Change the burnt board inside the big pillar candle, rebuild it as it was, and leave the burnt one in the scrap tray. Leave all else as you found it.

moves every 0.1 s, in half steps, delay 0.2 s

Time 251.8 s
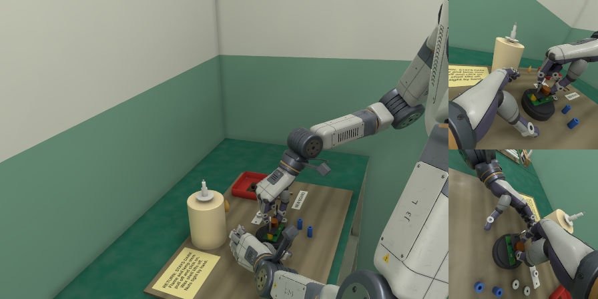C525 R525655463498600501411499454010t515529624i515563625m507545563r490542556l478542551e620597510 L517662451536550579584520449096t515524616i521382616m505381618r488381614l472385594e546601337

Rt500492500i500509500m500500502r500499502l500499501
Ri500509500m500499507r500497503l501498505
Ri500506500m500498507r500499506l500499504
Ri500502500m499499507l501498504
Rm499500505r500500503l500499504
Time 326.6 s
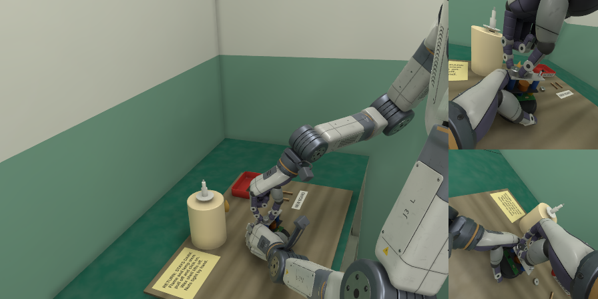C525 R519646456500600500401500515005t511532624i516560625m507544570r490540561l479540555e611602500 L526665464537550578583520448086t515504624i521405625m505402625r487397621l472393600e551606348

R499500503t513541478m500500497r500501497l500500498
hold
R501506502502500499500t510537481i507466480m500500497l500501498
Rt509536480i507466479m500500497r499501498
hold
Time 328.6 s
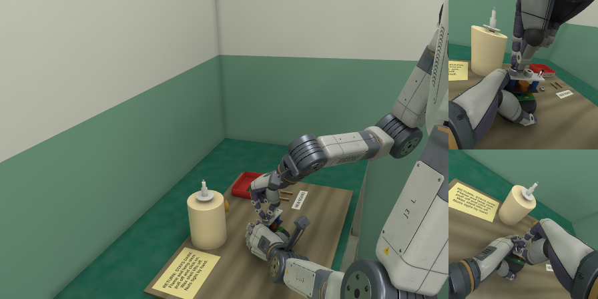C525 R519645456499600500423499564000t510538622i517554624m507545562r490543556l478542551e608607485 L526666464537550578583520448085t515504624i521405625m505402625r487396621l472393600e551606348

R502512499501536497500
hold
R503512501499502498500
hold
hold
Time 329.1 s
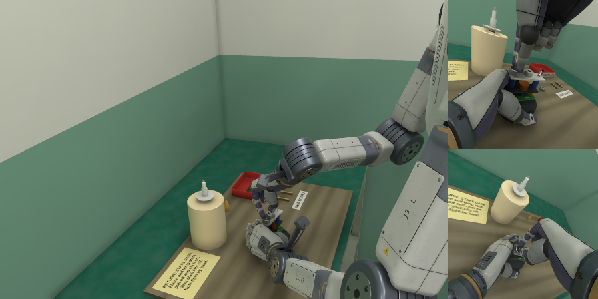C525 R519645456499600501438499578000t510538622i517554624m507545562r490543556l478542551e606608478 L526666464537550578583520448085t515504624i521405625m505402625r487396621l472393600e551606348

R502512499501520497500
R502512499499538498500
R503512498499534498500
hold
hold
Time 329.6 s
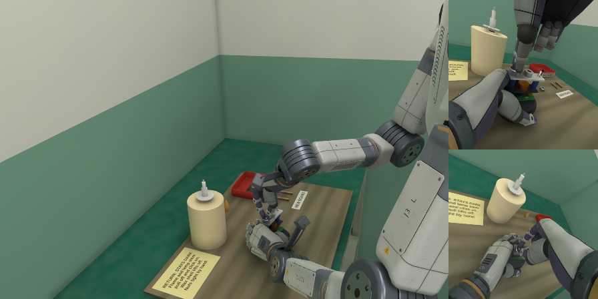C525 R519645456499600500451499587000t509538622i517554624m507545562r490543556l478542551e604609472 L526665464537550578583520448085t515504624i521405625m505402625r487397621l472393600e551606348

hold
R502510499t510533482i506471481m500500501r500500501
Rt508517493i502486492m500499505r500499502l501499503
R502508499t506496500i499507500m499499509r500499505l501498507
Rt506488502i498514502m499499509r500498505l500498505
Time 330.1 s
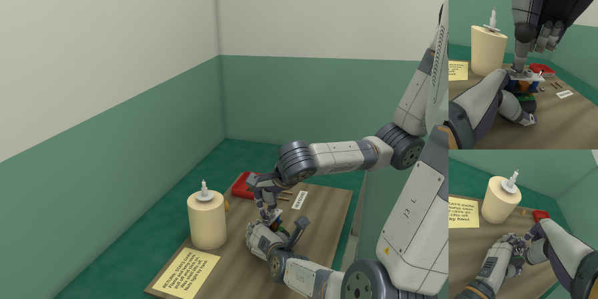C525 R519645456499600500454499589000t509538622i517554624m507545563r490543556l478542551e604609472 L526666464537550578583520448086t515504624i521405625m505402625r487397621l472393600e551606348

Rt506485502i498516502
Rt506484503i499513502m500499503r500500502l500500502
Rt506484503i500504501m500500502r500500502
R499504498500500500500t501495501i500499500
Rt499502500r500500502l501500501
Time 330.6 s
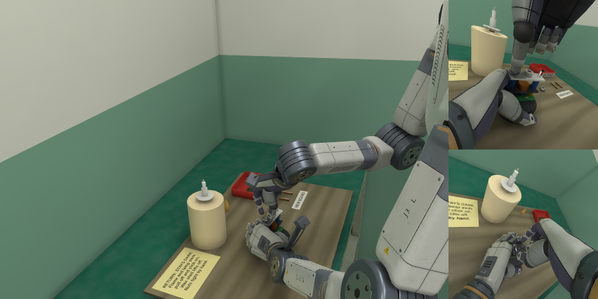C525 R519646456500600500454500589018t516524624i515570625m506543573r490541562l478539558e604609472 L526666464537550578583520448086t515505624i521405625m505402625r487397621l472393600e551606348

Rt498505500r500500502
R500490500t498501500i500502500l500500501e494496506
R500474500r500499501e491496508
R502466518500492500500r500499501
R513476549500476500500
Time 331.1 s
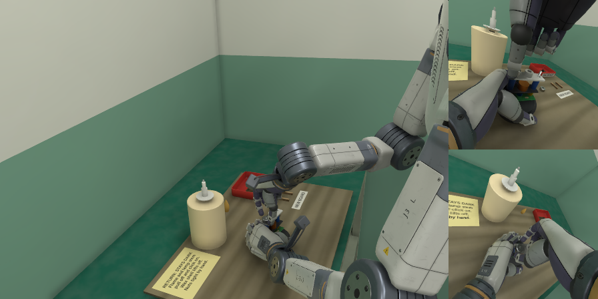C525 R519645456500600500454500589018t515523625i515570625m506544574r490541565l479539559e604608473 L526665464537550578583520448086t515505624i521405625m505402625r487397621l472393600e551606348

R523488576500462500500
R528498587500456500500
R527506585500456500500e564478604
R525516582500458500500e562470603
R524528577500458500500
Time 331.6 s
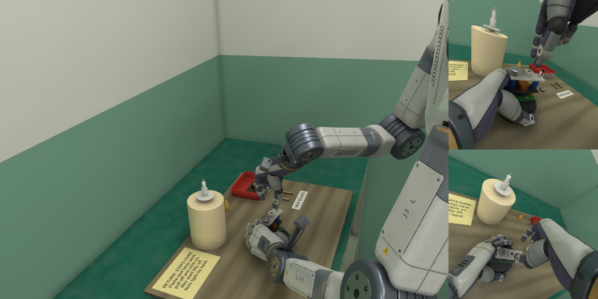C525 R523640470500600500434500575020t515522625i515571625m506544574r490540566l478539559e615606492 L526666464537550578583520448086t515505624i521405625m505402625r487397621l472393600e551606348

R523538576500458500500
R521550568500458500500
R517562558500458500500
R514570543500458500500
R510572529498458501500
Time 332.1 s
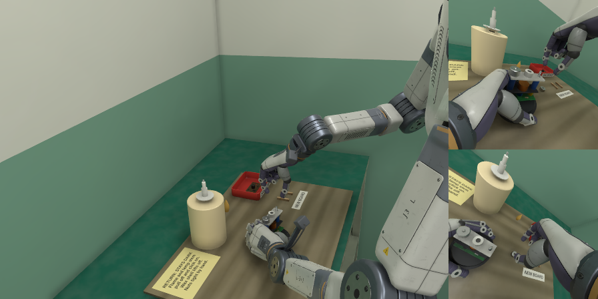C525 R529649488500600501412500547020t515522625i515571625m506544574r490540566l478539559e628597512 L526666464537550578583520448086t515505624i521405625m505402625r487397621l472393600e551606348

R504562517498458501500
R501546509500458500500
R499528503500466500500
hold
R500504500498494501500
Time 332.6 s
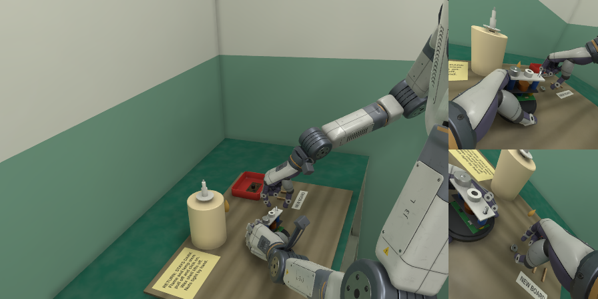C525 R531664494500600501401500512020t515522625i515571625m506544574r490540566l478539559e629591519 L526666464537550578583520448086t515505624i521405625m505402625r487397621l472393600e551606348

hold
hold
hold
hold
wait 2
R498510497t500506500i500495500
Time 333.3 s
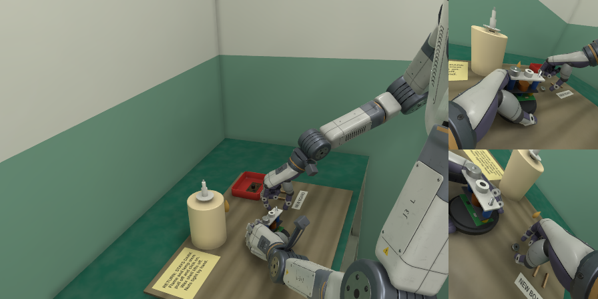C525 R531665494500600500400500507020t515522625i515571625m506544574r490540566l478539559e629590520 L526666464537550578583520448086t515505624i521405625m505402625r487397621l472393600e551606348

R496520493
R496524493t500506500i500495500
R497520499t500505500i500495500
Rt500505500i500495500
Rt500505500i500495500
Rt500506500i500494500
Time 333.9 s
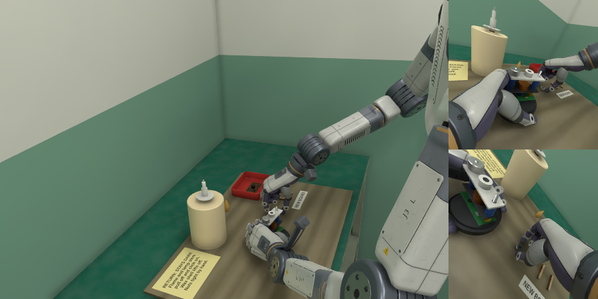C525 R530669493500600500400500507010t515530625i516565626m506544574r490540566l478539559e628592518 L526666464537550578583520448086t515505624i521405625m505402625r487397621l472393600e551606348

R500502500t500504498i500495498
Rt501510497i502490497m500500498r500500498l501500498
Rt501515495i502485495m500500497r500500497
Ri502486495l501500497
R498494501t501516495i502486495m500500497r500500497
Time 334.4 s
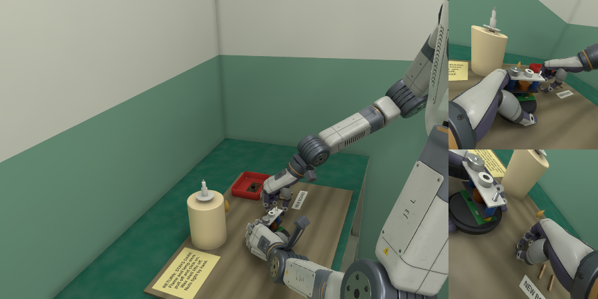C525 R530669493500600500400500507007t515531625i516562625m506544573r490540565l479539559e628592518 L526666464537550578583520448086t515505624i521405625m505402625r487397621l472393600e551606348

R498480501m500500497r500500497l501500498e498490511
R499458498t502516495m500500497l500500498e500482519
R499436496m500500497r500500497l500500498
R497420485500498500500
R496410472500496500500m500500497r500501497l500501498
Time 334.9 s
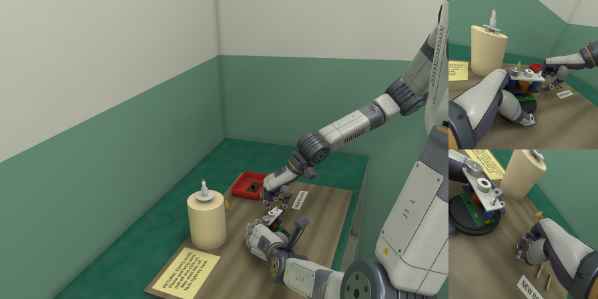C525 R530663493499600500400499507006t515532624i515561625m506544569r490540561l479540555e628589520 L526666464537550578583520448086t515505624i521405625m505402625r487397621l472393600e551606348

R494414451
R490426430500496500500m500500497l500501498
R490448416m500500497r499501499l500501498
R489470414
R491486427
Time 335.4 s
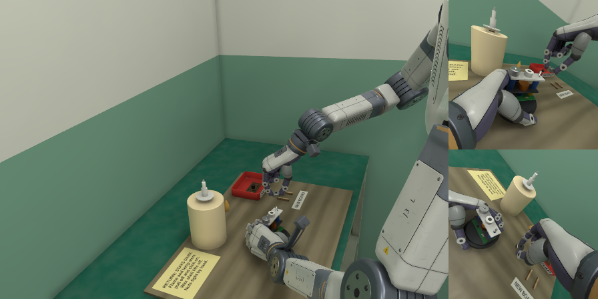C525 R528644482499600500400499505006t515532624i515562625m506544565r491541557l479541552e625589520 L526666464537550578583520448086t515505624i521405625m505402625r487397621l472393600e551606348

R494494447500498500500m500501499r500501499e473518477
R497498471e483508489
R498500487e492502496
R498502497499500498500
R500502500
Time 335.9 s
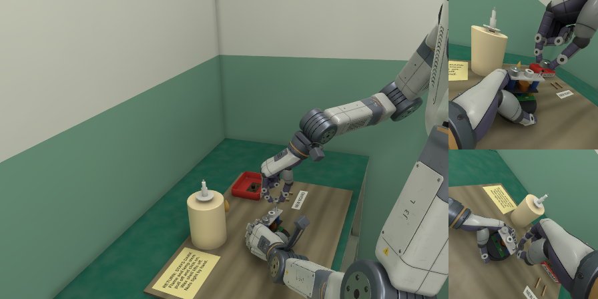C525 R527641468499600500400499504007t515532624i515562625m506545563r490542556l478541551e620594515 L526666464537550578583520448086t515505624i521405625m505402625r487397621l472393600e551606348

hold
hold
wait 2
R501506502498500501500
R504512502497500502500
R504514502
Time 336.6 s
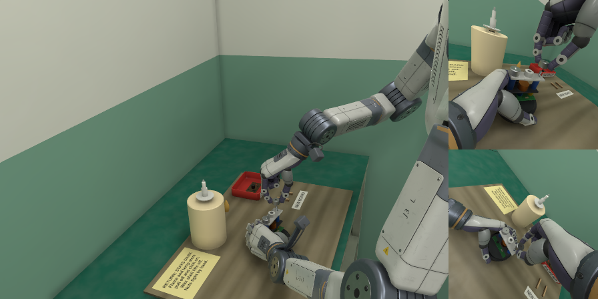C525 R527641468500600500400500504007t515532624i515562625m506545562r490542556l478541551e620594515 L526666464537550578583520448086t515505624i521405625m505402625r487397621l472393600e551606348

R501514502
R500514500
R500514500
hold
hold
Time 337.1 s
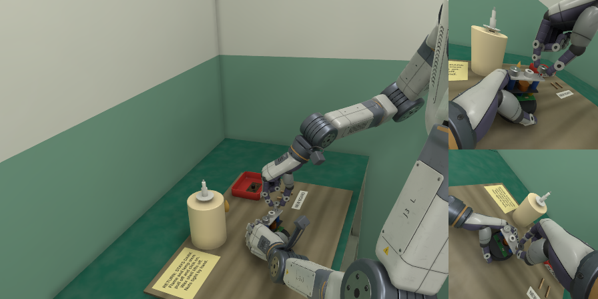C525 R527644468499600498400499504007t515532624i515562625m506545562r490542556l478541551e622594515 L526666464537550578583520448086t515505624i521405625m505402625r487397621l472393600e551606348

hold
R500504500
R500508500500508500500
R500508500500544500500
R501504497500586500500
R501502497500612500500e488568376
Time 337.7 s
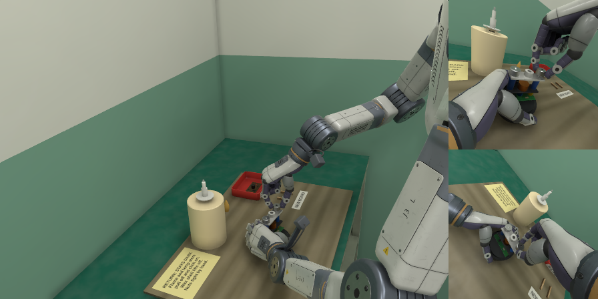C525 R527646468499600498400499508007t515532624i515562625m506545562r490542556l478541551e622597511 L526666464537550578583520448086t515505624i521405625m505402625r487397621l472393600e551606348

R501502497500620500500
R499502498502622499500e453544366
R499502498502614499500
R499502498502576499500
hold
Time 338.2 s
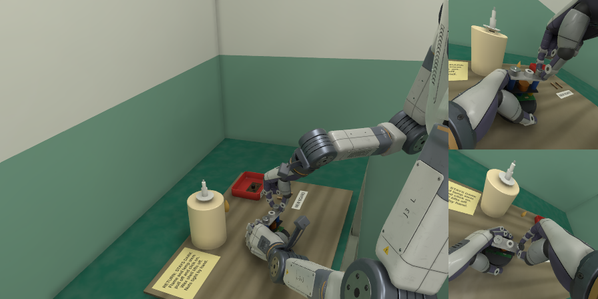C525 R528646468498600499447499584007t514532624i515562625m506545562r490542556l478541551e615609481 L526666464537550578583520448086t515504624i521405625m505402625r487397621l472393600e551606348

R500502500t505515496r500501499
hold
hold
R499500498t501508498i501493498
R497498499500502500500t499500500i500499500r500499500
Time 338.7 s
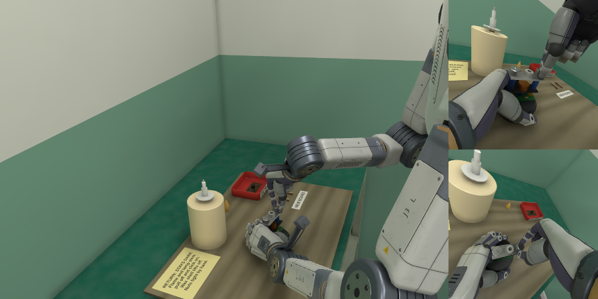C525 R528646468498600500467499595007t515532624i515562625m506545562r490543556l478541551e613610476 L526666464537550578583520448086t515504624i521405625m505402625r487397621l472393600e551606348

Rt499498500i500502500
R498498501t500496500i500503500
R498484501501500497500
R497472502
R497476502501500497500m500500502r500500503l501498502
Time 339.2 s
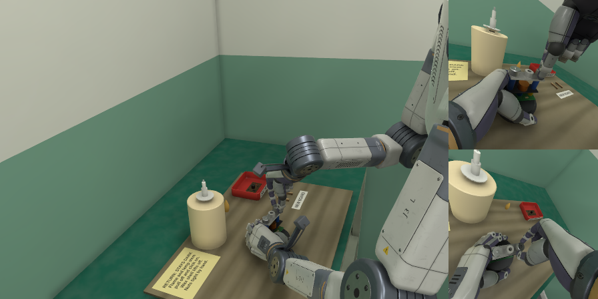C525 R527646467498600500468499595011t513529625i515565625m506545562r490542556l478541551e612610476 L526666464537550578583520448086t515504624i521405625m505402625r487397621l472393600e551606348

R498490501t501499500m500498507r500499503l501498505
R500498500499500498500m500497507r500498507l500498505
Rm500500505r500499505
Rm500501504l500500502
R498500501500476500500t500506500i500494500m500501505r500500504l501500504
